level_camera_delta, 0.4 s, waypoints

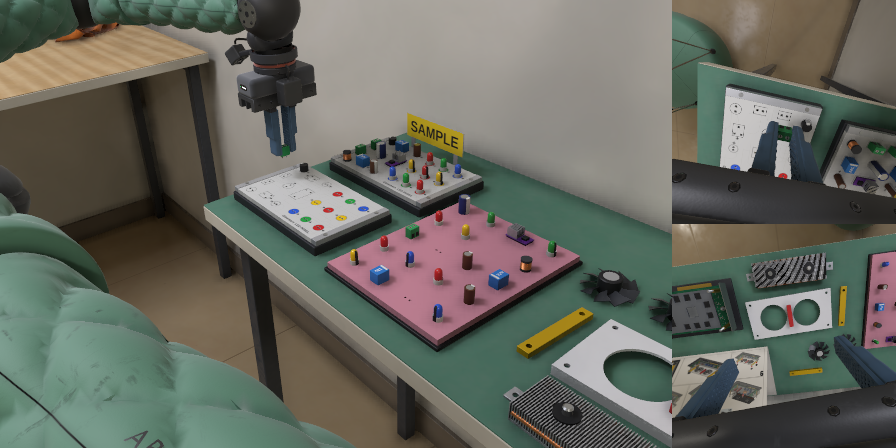R 310 211 419, 0 100 0, -68 0 74, 110. L -103 397 940, 0 100 0, 80 0 60, 15. Base. Camera 459, -3 50 87, 100 5 0

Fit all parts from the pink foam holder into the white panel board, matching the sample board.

R500501500500500500500 L500501500500500500486 B500500500
